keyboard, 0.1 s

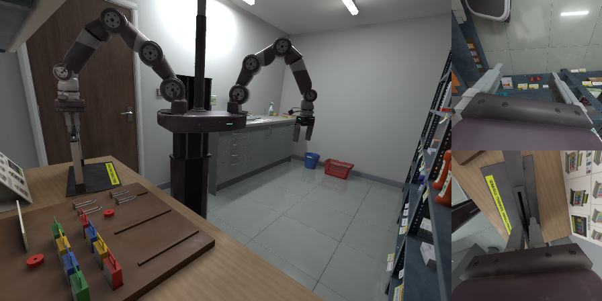R -632 194 850, -2 100 2, -83 0 -56, 15. L 425 212 1066, 0 100 0, 84 0 55, 94. Base. Camera 438, 2 28 96, 100 -7 0

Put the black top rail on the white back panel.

R> d1 z15
